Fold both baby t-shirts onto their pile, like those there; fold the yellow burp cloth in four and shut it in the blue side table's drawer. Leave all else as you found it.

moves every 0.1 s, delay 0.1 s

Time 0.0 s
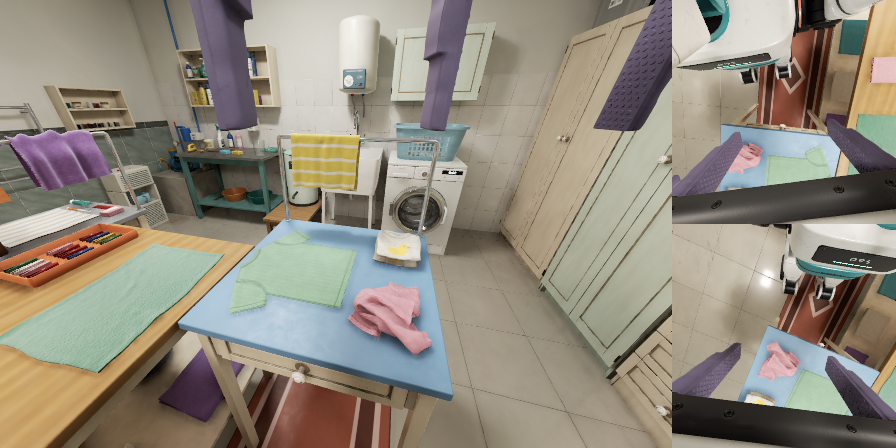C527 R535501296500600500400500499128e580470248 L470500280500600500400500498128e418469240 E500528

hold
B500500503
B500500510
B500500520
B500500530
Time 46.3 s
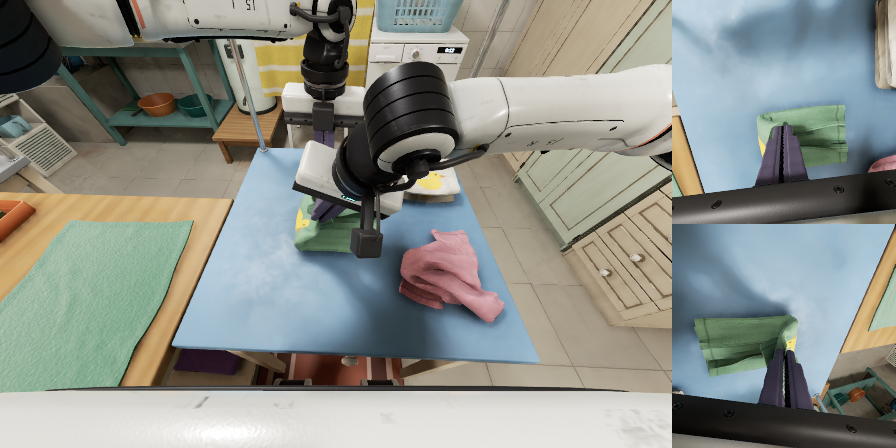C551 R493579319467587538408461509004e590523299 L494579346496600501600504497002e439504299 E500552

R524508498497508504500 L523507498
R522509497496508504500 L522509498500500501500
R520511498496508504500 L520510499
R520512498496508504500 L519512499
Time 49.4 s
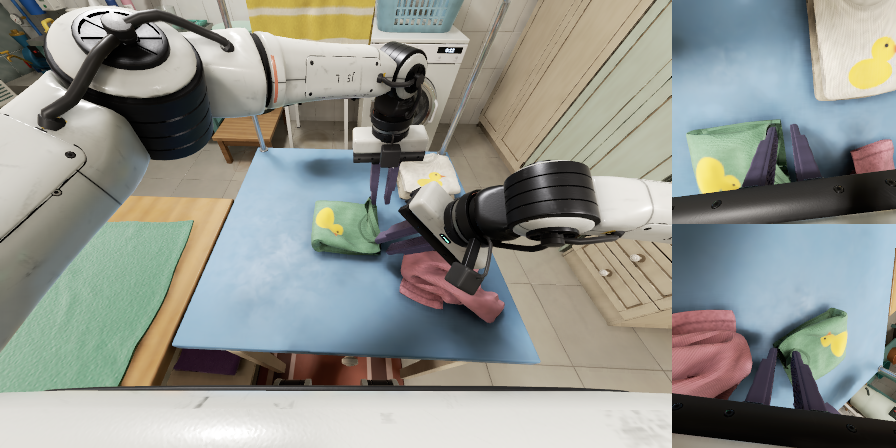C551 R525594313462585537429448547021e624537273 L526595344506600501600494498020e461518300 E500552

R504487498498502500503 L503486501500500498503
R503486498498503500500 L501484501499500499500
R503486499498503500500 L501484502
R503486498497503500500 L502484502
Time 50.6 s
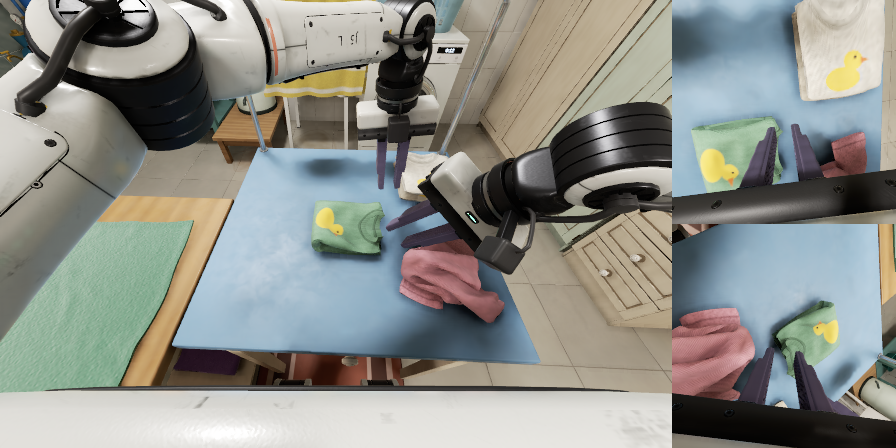C551 R528583312465587535432450555030e625532271 L529584346511599499599489498023e463514299 E500552

R500499501497506501500 L486497501500502501503
R500498502494513502500 L472493502501504502500
R499497502494515502503 L466491503501505502500
R499497501494515501504e493493511 L468492502500505502504
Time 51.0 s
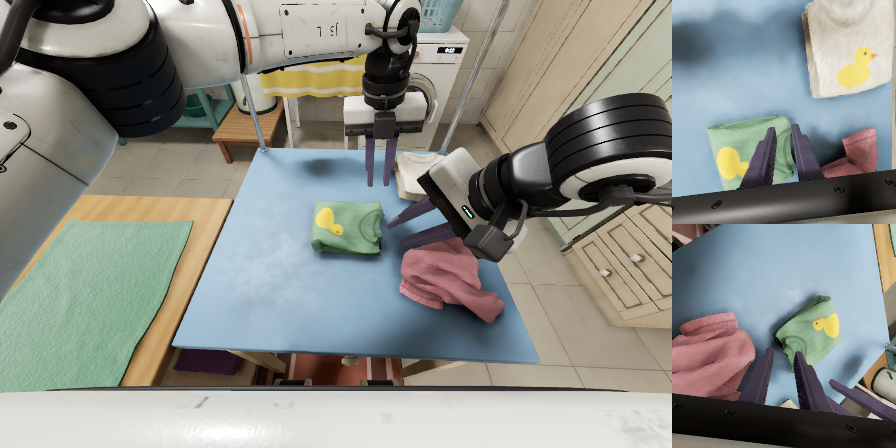C551 R528582312467588534441453565030e624531273 L521582346509600500599491494024e457512300 E500552

R500497501493515501500 L468492503500505502500
R499497502493515502505 L467492503500505502500
R499498502494515502500 L467492503500505502500
R500498501494515501500 L468492503500505502503e479491498
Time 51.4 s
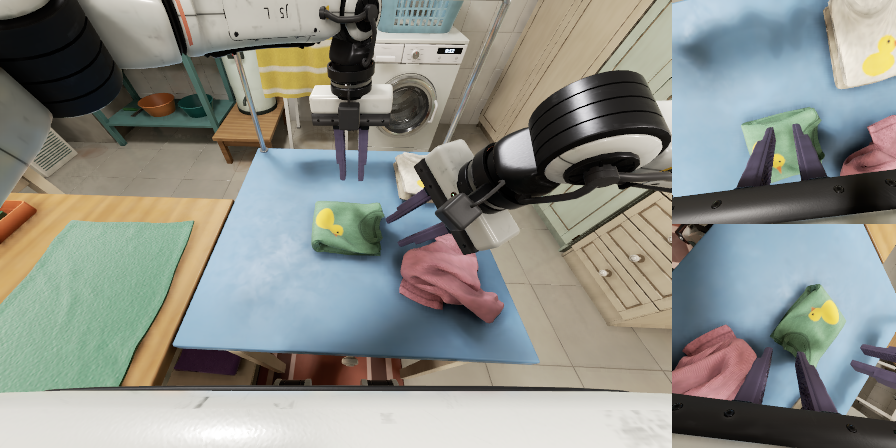C551 R528581313473591532459459582035e620529277 L506579347506600500599494486027e445508301 E500552

R499497501494514501500 L468492502500505502500
R499497501494514502503 L468492502500504502500
R499497502494515502500 L468492502500504502500
R498497502494515502500 L469493502500505503500
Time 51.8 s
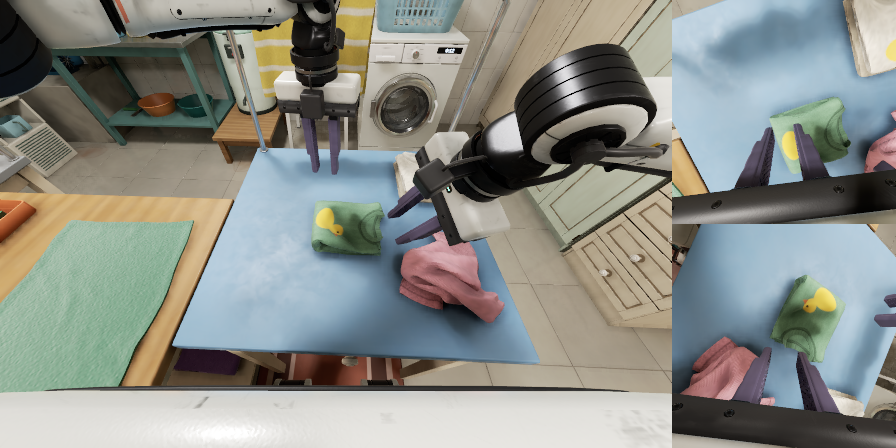C551 R528580313478593529480467592038e616528281 L492575348504600500598497479030e434504299 E500552

R497498503494515501500 L469493502500505503500
R496499503494515501500 L470494500500505502503
R493499504494515501500e487493511 L471495499500506501500
R491499505495516500503 L472496497499507501500
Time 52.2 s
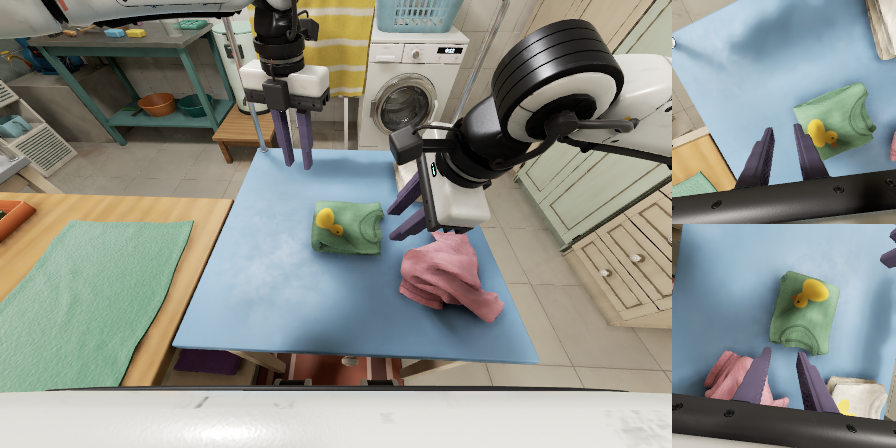C551 R526579314482595525503476597038e612527285 L478572348500600500596500471030e424503297 E500552

R489500506495516499500 L474497496499508500500
R487501506495516499500 L475498496500508500500
R486501506496516499500 L475498495500508500500
R486501507496516499503 L475498494500508500500
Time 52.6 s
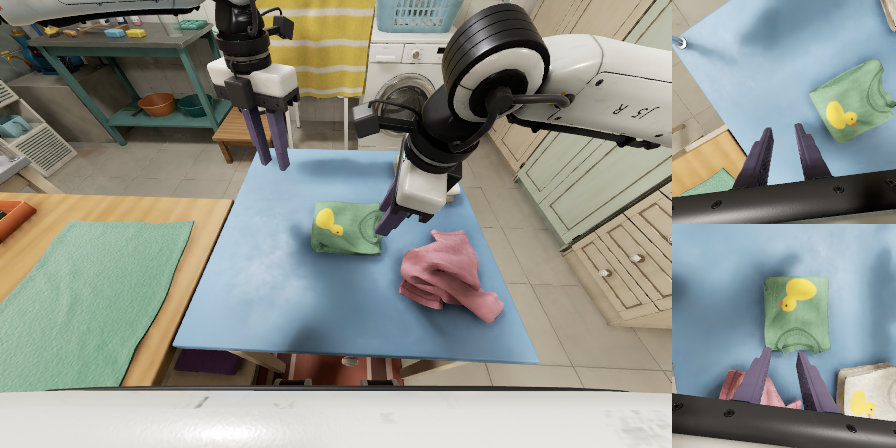C551 R521579317489597520528483595041e603524292 L466571347500600500591500459033e414502294 E500552

R486501507495517499500 L475499494500508500500
R486501507495517500500 L475499495500508500500
R486501507496516500500 L476498495500508500500
R486501507496516499500 L476498494499508501503e484499489
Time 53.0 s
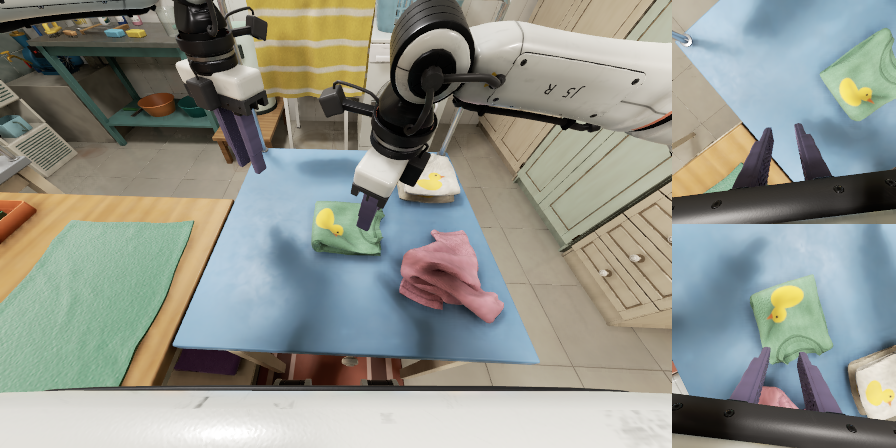C551 R514580320495599515551490585041e593523298 L455570344501600500585500448033e404503290 E500552

R486501507495516499500 L476498494499508501500e485499489
R486501507495516500500 L477499495500508500500e484501489
R487501506496517500500 L478499495500507500500
R487503506496516499500 L481499495500507500500
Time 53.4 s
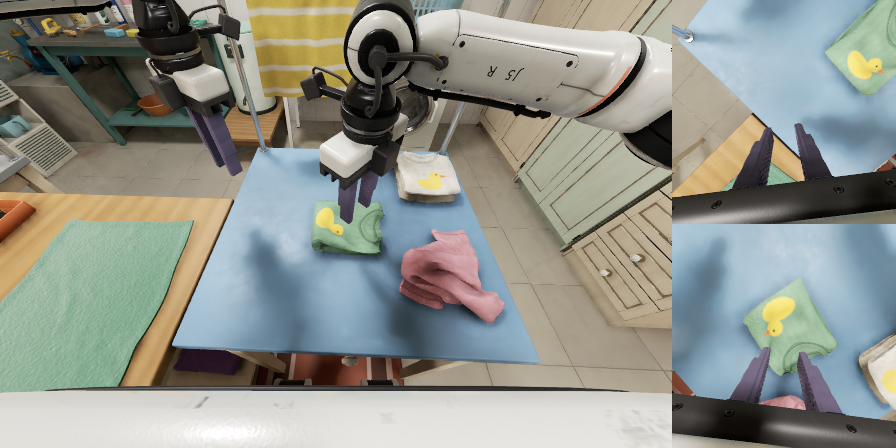C551 R508580323499600508571495570041e583522301 L445569341500600500578500438036e397503285 E500552

R487504506498515498500 L486499495500506500500
R488505506500515498500 L490500496500505500500
R489505506500515498500 L493500496500504501500
R489506506500515498500 L495499496499503501500
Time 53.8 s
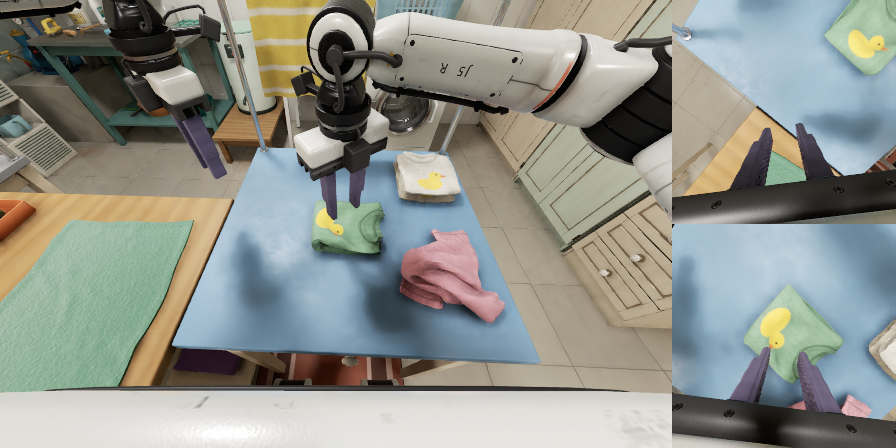C551 R503582326504600505586494551041e573521304 L439569339500600500573500431036e392504281 E500552

R489506505501515498500 L496500496499503500500
R489506505501515498500 L497500497500504500500
R489506505500515498500 L497500496500504500500
R489507505500514497500 L497500496500503500500
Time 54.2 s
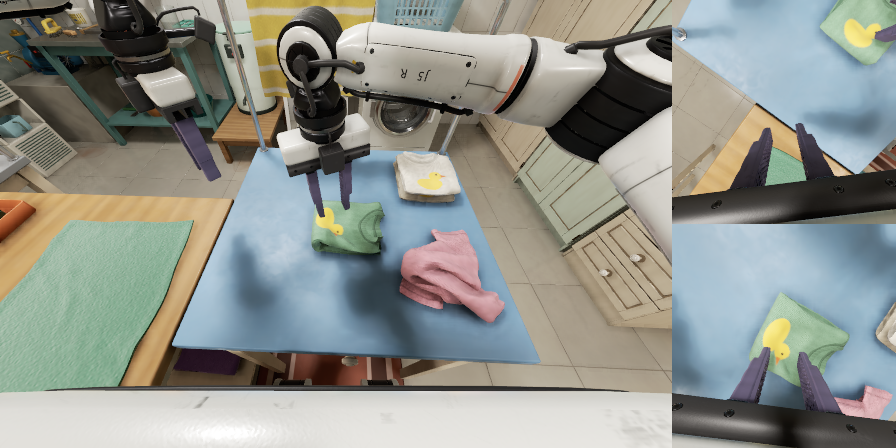C551 R498584328508600504595491530041e565522305 L437569338500600500568500427036e390504280 E500552

R489507505500514497500 L497500497500504500500
R489507505500515498500 L497500497500504500500
R489507505500515498500 L497500496500503500500
R490506505501514498500 L497500496500503500500
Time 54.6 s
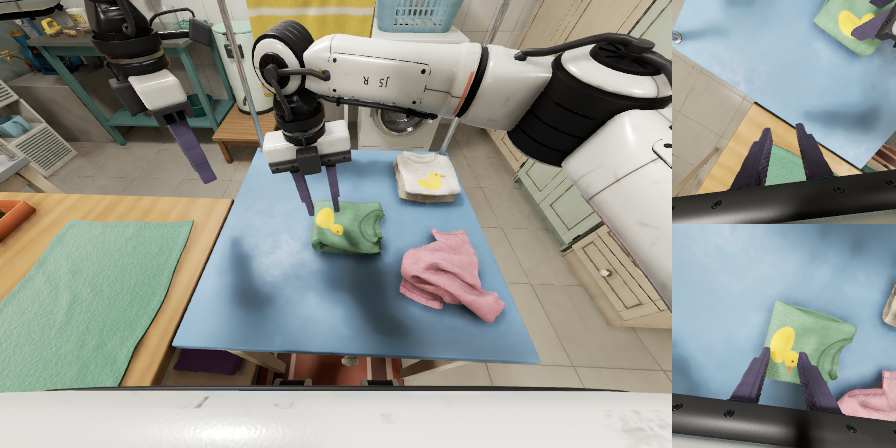C551 R493587330513599500599487507041e556523305 L436569336500600500564500424036e388505278 E500552

R494503503501508499500 L498500498500502500500
L500500500500501500500
hold
hold
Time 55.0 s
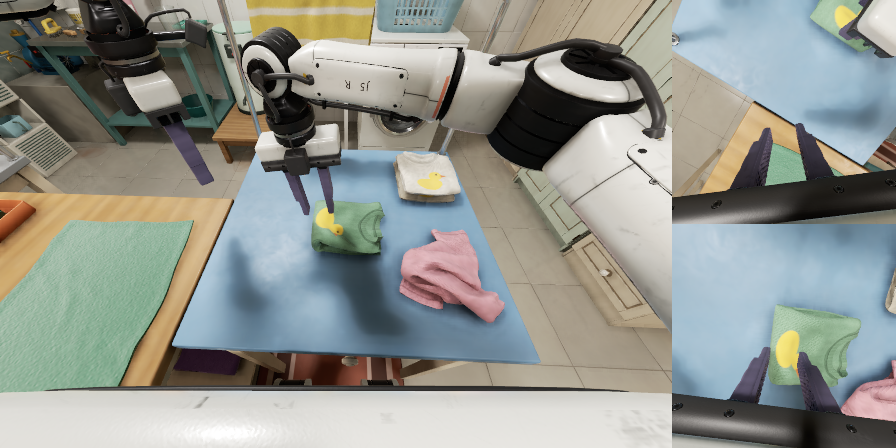C551 R490589331514599500599486497041e551524304 L435569335500600500562500422036e387505278 E500552

R499508500500500500500
R499516500
R499519500
R499518499
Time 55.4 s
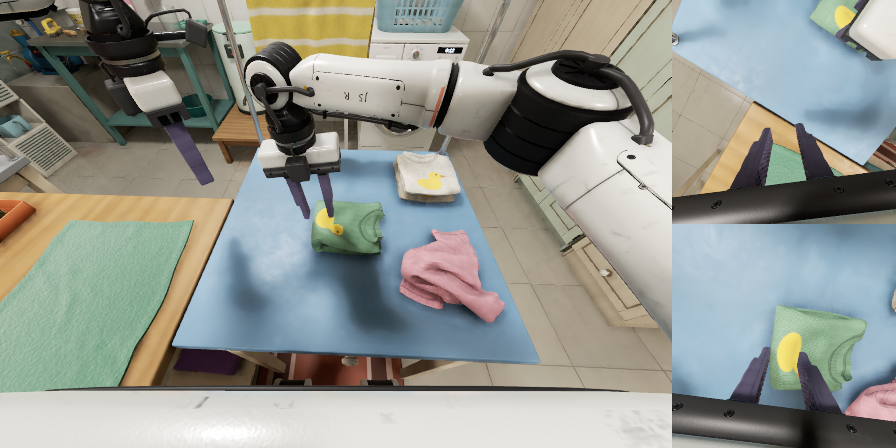C551 R490593331514599500599486497041e551525305 L435569335500600500562500422036e387505278 E500552

R499518499
R499518500
R500513500
R500508500
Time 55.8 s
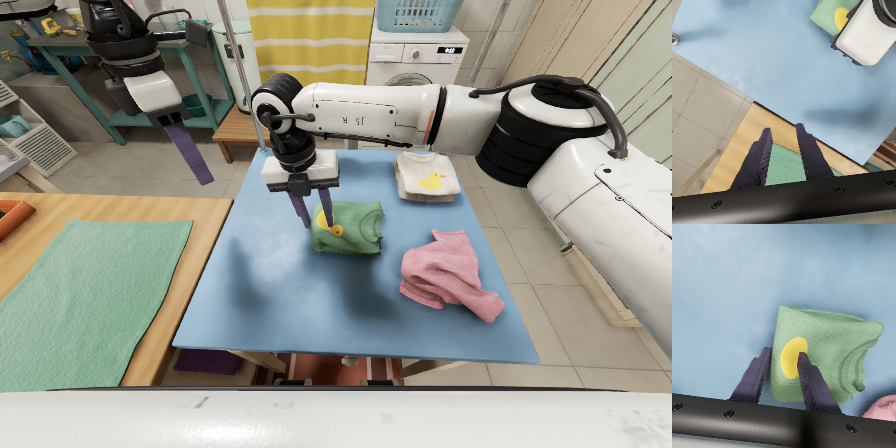C551 R490601331515599500599485497041e550530305 L435569335500600500562500422036e387505278 E500552

R500506500
R500505500500500500494
R501503500
R502501500500500500490
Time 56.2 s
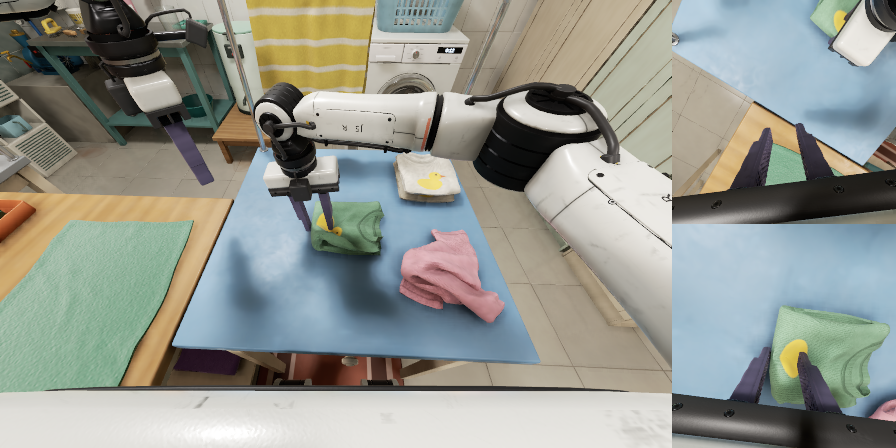C551 R490603331515599500599485497041e550531305 L435569335500600500562500422036e387505278 E500552

R504501500500500500490
R504501500500500500490
R503501500500500500492
R504501500500500500490
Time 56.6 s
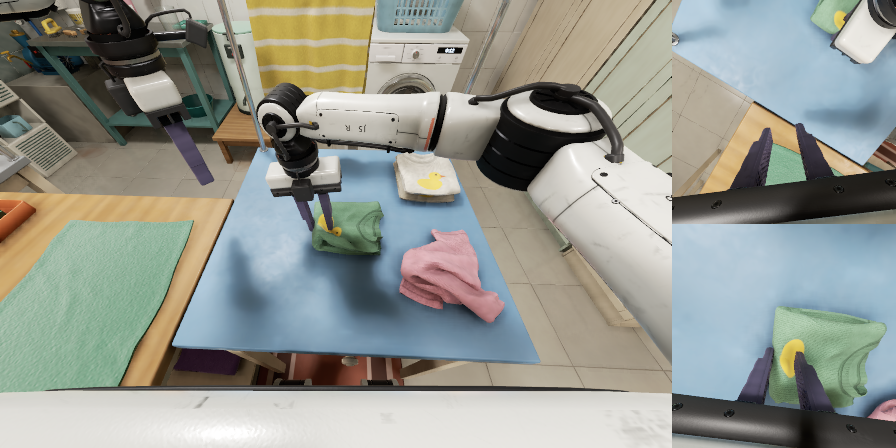C551 R491603331515599500599485497024e551531305 L435569335500600500562500422036e387505278 E500552

R504502500500500500494 L500500500
R503502500500500500490
R503502500500500500491
R503502500500500501493
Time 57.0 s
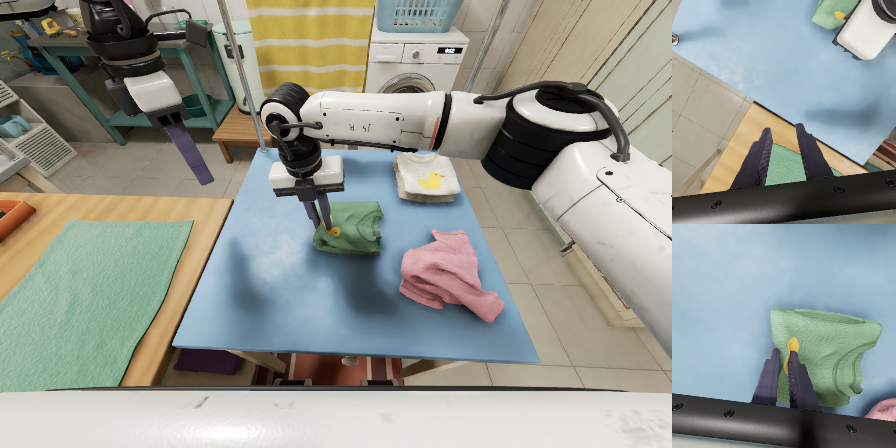C551 R492603331515599500599485497011e552531305 L435569335500600500562500422036e387505278 E500552

R502502500500500501494
hold
R501503500
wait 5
R503495500499500498500
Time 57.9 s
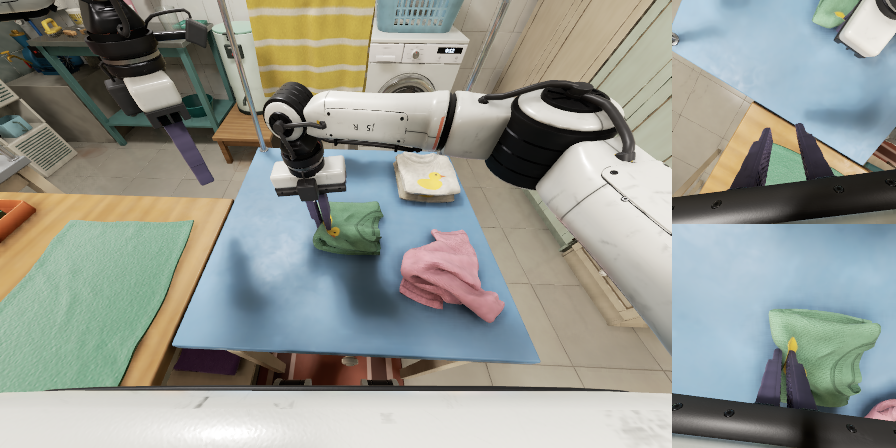C551 R493603331514599500599486497008e554531305 L435569335500600500562500422036e387505278 E500552

R505487500499500497500
R504483500500500497500
R504481499500500496500
R504481499500500496500
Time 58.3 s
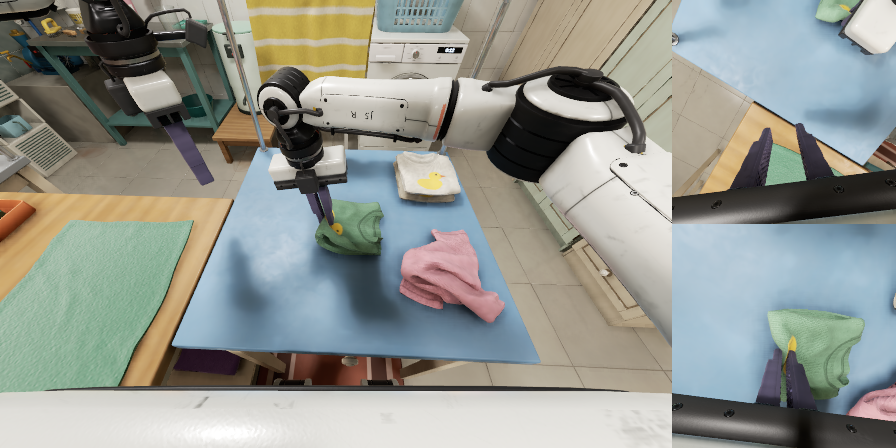C551 R495597331518598500598482497007e553528305 L435569335500600500562500422036e387505278 E500552

R504482500500500497500
R505482500500500497500
R506482500500500496500
R507481501500499495500e493481497
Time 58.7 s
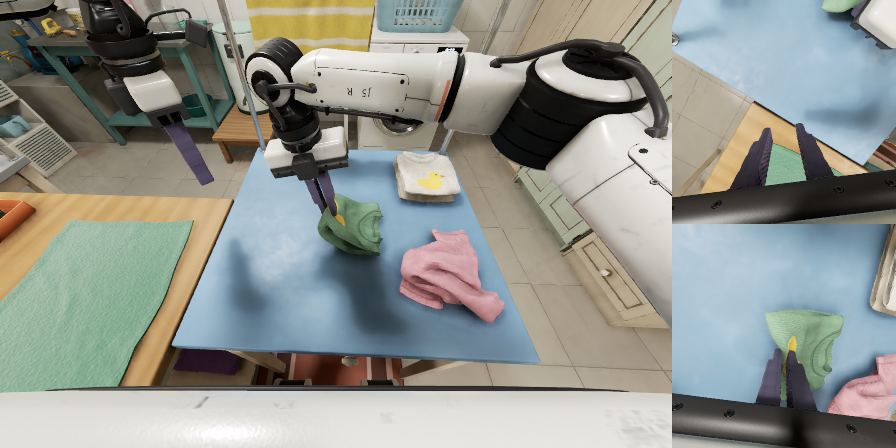C551 R497589331523597500597477497007e551523304 L435569335500600500562500422036e387505278 E500552

R509481501500498494500e493475495
R510481501500498494500e494476494
R510482500500497494500e494479494
R511481501500497494500e495478493
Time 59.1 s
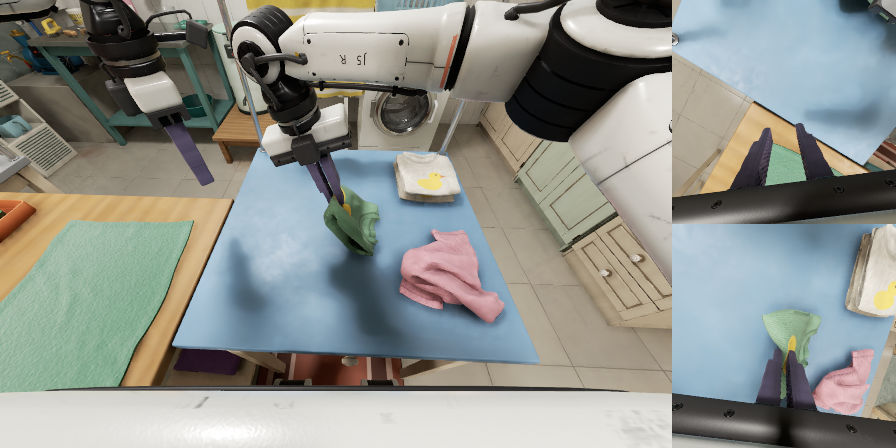C551 R501581331531595501595469500007e549514302 L435569335500600500562500422036e387505278 E500552

R511481501500497494500e493479493
R511481501500498494500e494480492
R512482501500498494500e494481492
R513483502500497494500e494482492
